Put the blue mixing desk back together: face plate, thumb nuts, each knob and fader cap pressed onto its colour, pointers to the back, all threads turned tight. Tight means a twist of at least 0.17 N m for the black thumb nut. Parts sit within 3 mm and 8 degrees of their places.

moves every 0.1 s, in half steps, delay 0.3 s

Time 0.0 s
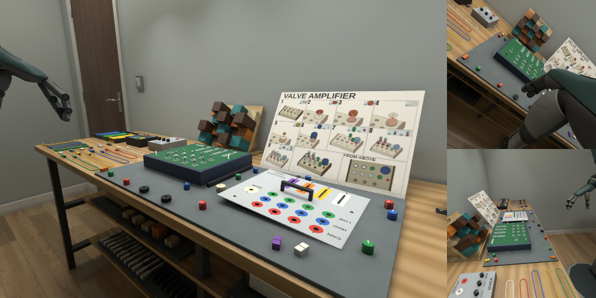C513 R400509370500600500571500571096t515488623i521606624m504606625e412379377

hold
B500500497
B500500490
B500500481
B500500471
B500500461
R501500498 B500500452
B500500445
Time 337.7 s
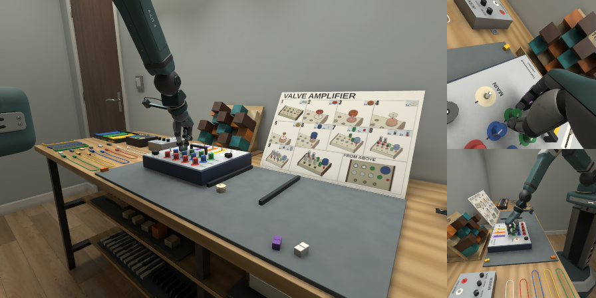C513 R462544453496599490536510593008t515532624i515564625m507545563e437420378

Ri500499500m500498507
R501500503492492498500m499499508
R500498507475474495500
R501496510464460495500m499501504
R501496510460454497500m500500502
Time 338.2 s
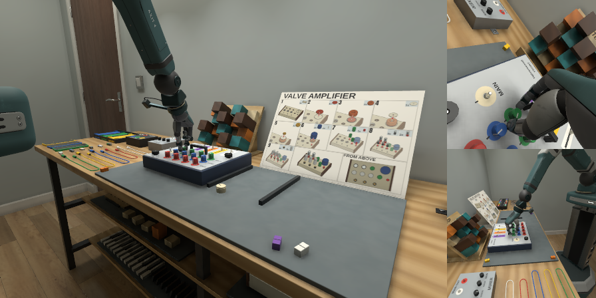C513 R462544453497599489535511593010t515529624i515565625m507543568e437420378

R501494510462454498500m500500502
R501496510462452501500m500500502
R499498506470462503500
R499500497
R502498492
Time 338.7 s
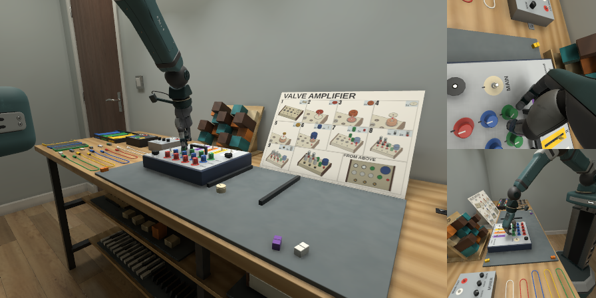C513 R463543454510591459500541591010t515529624i515565625m506544573e437427383

R507498492500502500500
R506500497
hold
R501500498
hold
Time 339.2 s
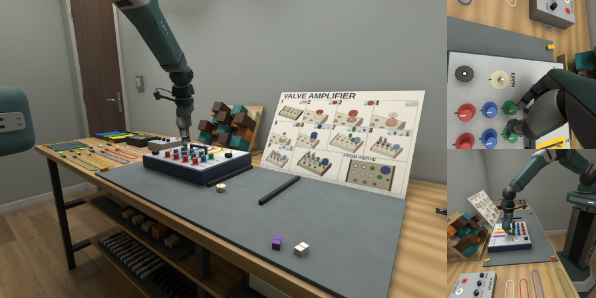C513 R464542453514586451489550586010t515529624i515565625m506544574e438432386

hold
hold
hold
R502500504
R505500507
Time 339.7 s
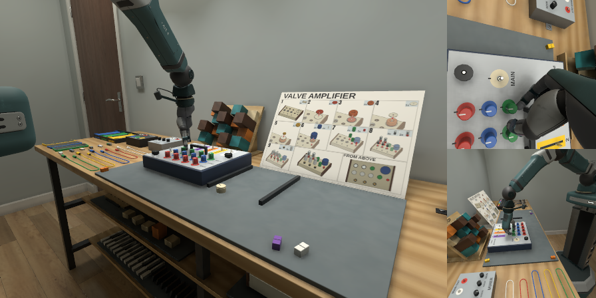C513 R464542453514586451489550586010t515529624i515565625m506544574e438432385

R504492505505500499500
R500484500509500496500
R499480497508500498500
R498482499
R500490500
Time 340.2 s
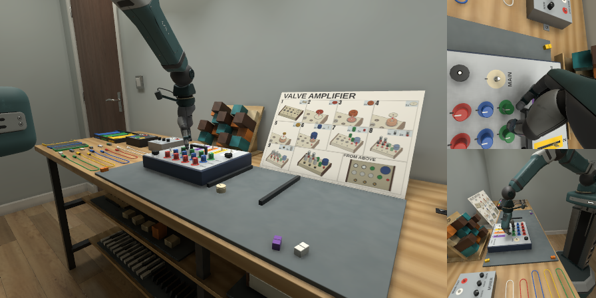C513 R465541454515587454490548587010t515529624i515565625m506544574e438432385

hold
hold
R500500500500500500500
R500500500502502501500t500505500i500495500
R498500499510510499500
R498500496518518497500i500495500
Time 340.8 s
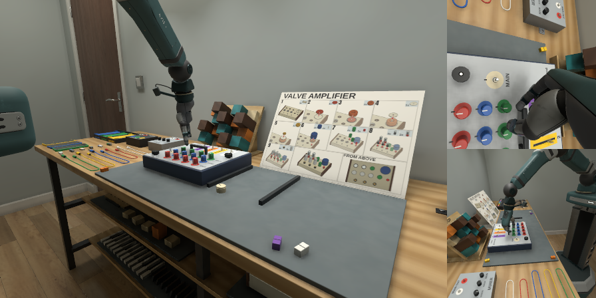C513 R464538454516588456490546588010t515529624i515565625m506544574e437428384

R497500494530528497500t500505500i500494500
R495502493540536498500i501495500
R493504491548542501500t501504500i501494500
R494504490554542504500t501505500i501494500
R496502491548534505500t500505500i500495500
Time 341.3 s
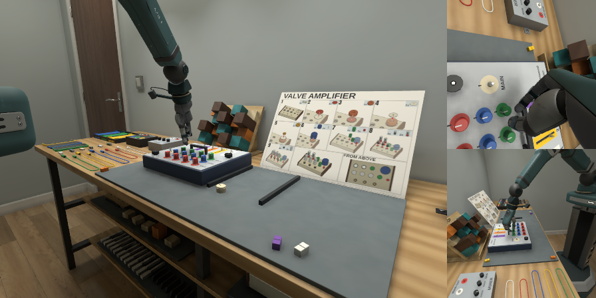C513 R463539453510596473510526596000t515536624i516557626m506544574e436421379

R497502494536524505500t500505500i500496499
R498506496519514504500t500502499i501496499
R500508500506504501500t500506498i501492498m500500499
R501510503t500504498i501494498m500500497
R500512500
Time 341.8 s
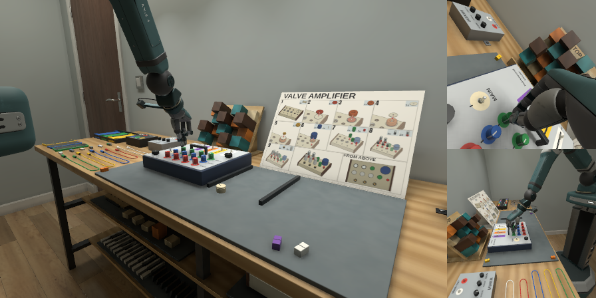C513 R462540453503600507536492593000t515540625i516552626m506544574e436416376

R500518500500500500500t501506498i501493498m500500497
R500524500t501507498m500500497
R500528500i501492497
R500532500m500500498
hold
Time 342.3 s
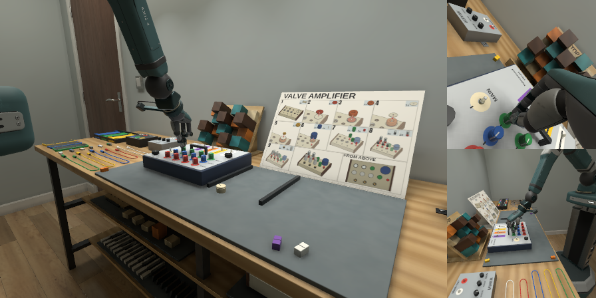C513 R462541453503600509537490593000t515540624i517551625m506544570e436417377

hold
R500512500t501505498i501495498
R502494497t501496500i500505501m500500502
R510478483497502501500t501486500i499516500m500500505
R520468466500506500500t500483500i498519500m500500505
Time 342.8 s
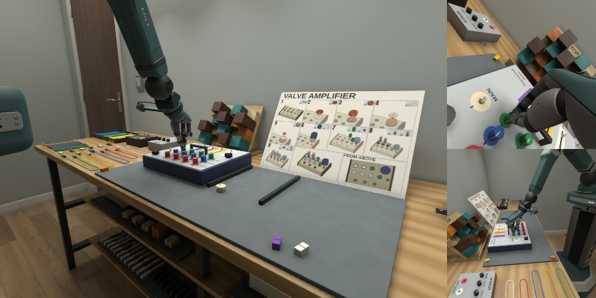C513 R462541453503600509537490593000t515540624i517551625m506544569e436418377

R537478441500512500500m500500504
R552494419497516501500
R558504409497518501500i500503500
R560510405497520501500
R561514404497522501500
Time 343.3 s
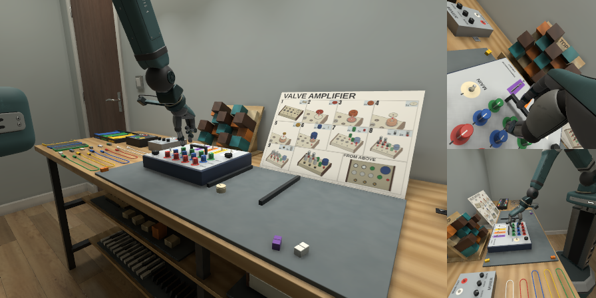C513 R469537441503600507544492589018t515524624i515570625m506544574e439411369

R564514403496522502500
R564514403496522502500
R563516405497522501500
R561522408497522501500
R554528416497522501500
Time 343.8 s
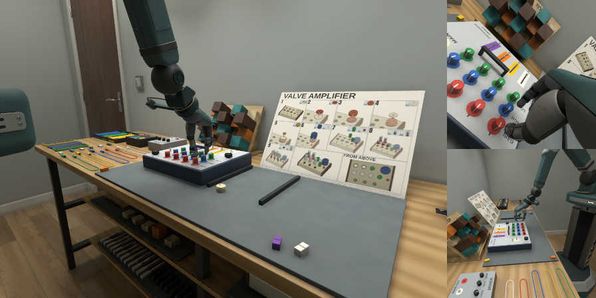C513 R485540415503600505561495579020t515523624i515571625m506544574e447408360

R539530442497514501500
R521530468498508499500
R511518485
R506506494
hold
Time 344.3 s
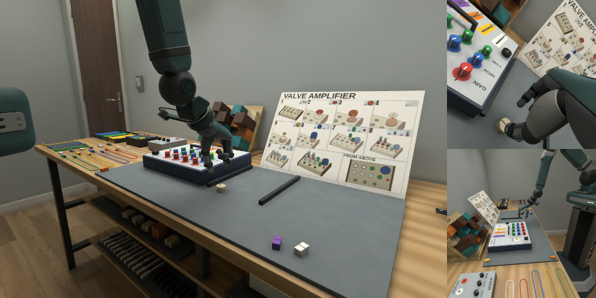C513 R495546398503600503572496569020t515523624i515571625m506544574e456410356

hold
R502522501
R502544501
R500550500
R500540500
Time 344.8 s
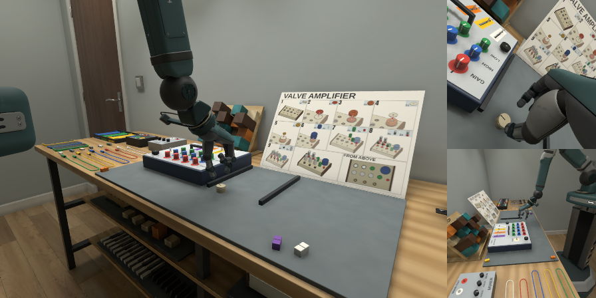C513 R496549397503600503573496568020t515523624i515571625m506544574e459413357

R500522500
hold
hold
hold
Rt500504501i500495500
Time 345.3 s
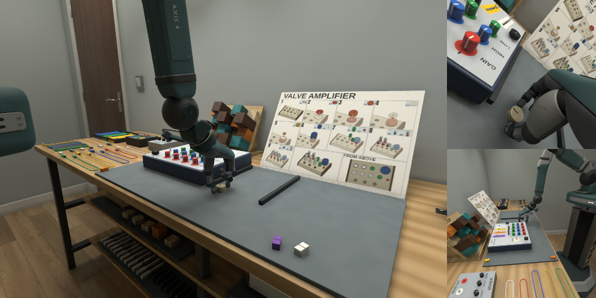C513 R496558397503600503573496568020t515523624i515571625m506544574e463420361

hold
Rt500504500i500495500
Rt500506500i500494500
Rt500506500i500495500
Rt500501500i500499500
Rt500504498i500495498m500500499
Rt501507497i501491497m500500497
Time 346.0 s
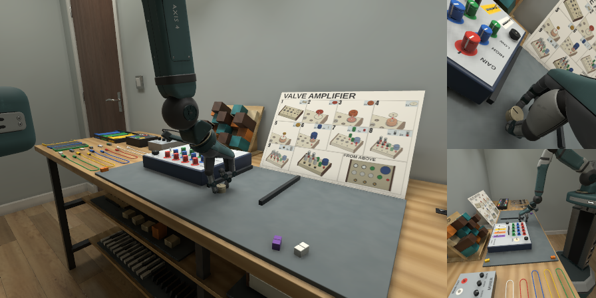C513 R496558397503600503573496568013t515527625i516566626m506544574e463420361

hold
Rt501509498m500500497
Rm500500497
Rm500500497
Rm500500497
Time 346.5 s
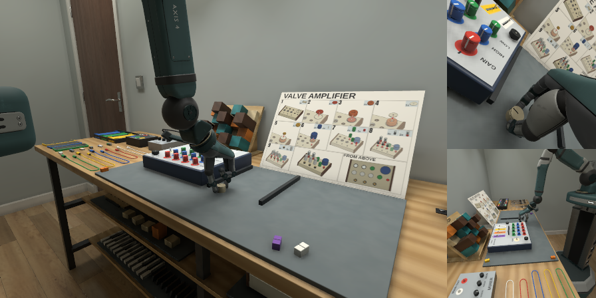C513 R496558397503600503573496568010t515528624i515563625m506544571e463420361

hold
Rt500508498m500500497
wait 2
Rm500500497
R500488500
R499468502
R492446509500498500500m500501498
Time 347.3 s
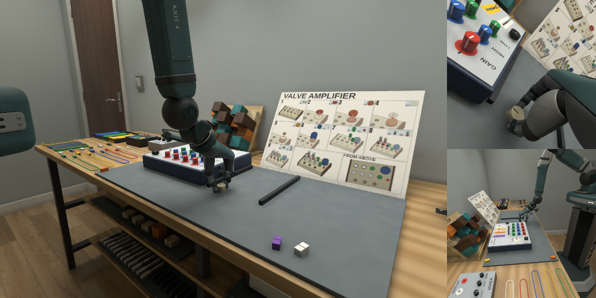C513 R496558397503600503573496568010t515528624i515563625m506544566e463420361

R481430524500494500500
R465432544499488502500
R448448565500480500500
R437466579500476500500
R432480588500476500500
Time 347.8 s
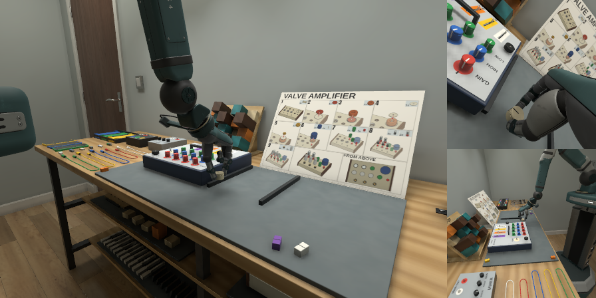C513 R494545401503600503571496571011t515528624i515563625m506545563e454409357

R428486590500476500500
R427490589500476500500
R426492591502478501500
R426492591502478501500
R426492591500478500500
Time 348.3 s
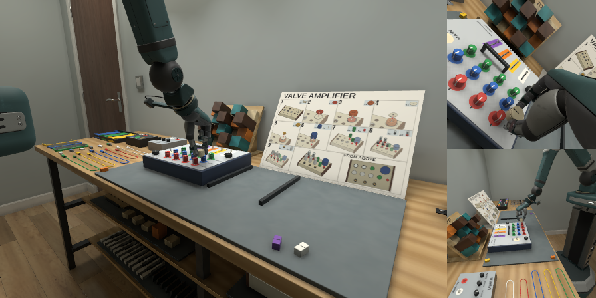C513 R477538422502600503554496584011t515528624i515563625m506545562e442407363

R425492588500480500500
R427496585502482501500
R434504582502484501500
R447514562500488500500
R467522536500492500500
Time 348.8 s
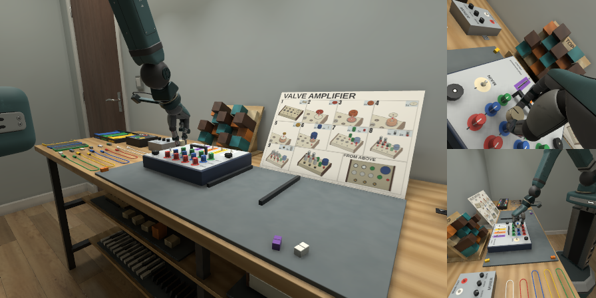C513 R458536446502600503536496593011t515528624i515563625m506545562e433411372

R484520516
hold
R497502501
hold
hold
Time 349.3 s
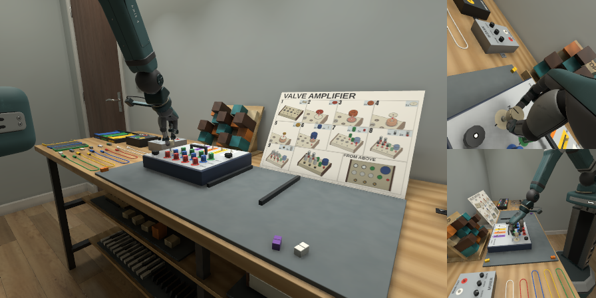C513 R449540457501600503528497596011t515528624i515563625m506545562e430416378

R500506500
R501512503
R501514503
R500512500
R500512500
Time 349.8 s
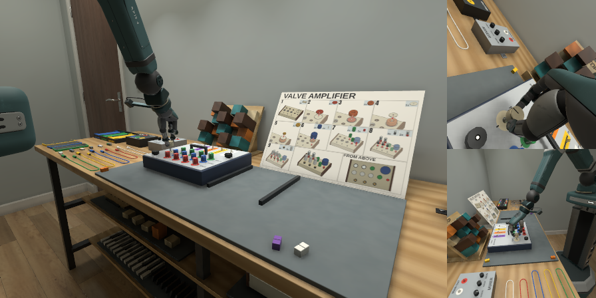C513 R449541458501600503528497596011t515528624i515563625m506545562e430417379

R500516500
hold
R500502500
hold
hold
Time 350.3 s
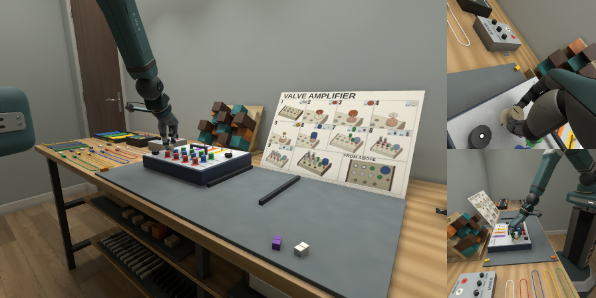C513 R449544458501600503528497596011t515528624i515563625m506545562e430419380

Rt502506499i501495499
Rt500502500i500498500
Rt500499500i500501500
Rt500497500i500503500
Rt500496500i500504500
